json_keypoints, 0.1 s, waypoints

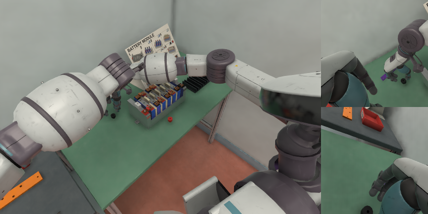R 825 251 66, 0 0 -100, 24 97 0, 40, tips 21 28 153, 33 88 155, 9 89 155. L 640 260 309, 1 0 -100, -93 -36 0, 11, tips 22 -36 153, 23 -81 155, 9 -54 93. Base. Camera 101 331 850, 58 -32 -75, -50 -87 -2
{"right": {"points": [825.0, 250.7, 186.1, 817.4, 221.3, 66.1, 831.6, 279.8, 66.0], "thumb": [21.4, 27.8, 153.2], "index": [33.3, 88.3, 154.9], "middle": [8.9, 88.5, 154.6]}, "left": {"points": [639.6, 260.4, 428.5, 625.8, 254.3, 308.4, 655.0, 265.4, 308.6], "thumb": [21.7, -35.8, 153.5], "index": [22.9, -80.5, 155.5], "middle": [8.7, -54.3, 92.7]}, "base": [0.0, 0.0, 0.000]}

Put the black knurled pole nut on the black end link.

{"right": {"points": [826.4, 247.9, 166.1, 818.6, 219.2, 46.0, 833.1, 277.9, 46.2], "thumb": [21.7, 27.5, 153.7], "index": [33.2, 88.2, 154.9], "middle": [8.8, 88.3, 155.0]}, "left": {"points": [639.9, 260.0, 428.1, 625.8, 253.9, 308.0, 655.3, 265.1, 308.1], "thumb": [21.8, -35.5, 153.5], "index": [22.5, -80.3, 155.4], "middle": [8.7, -54.3, 92.9]}, "base": [-0.3, 0.5, 0.000]}
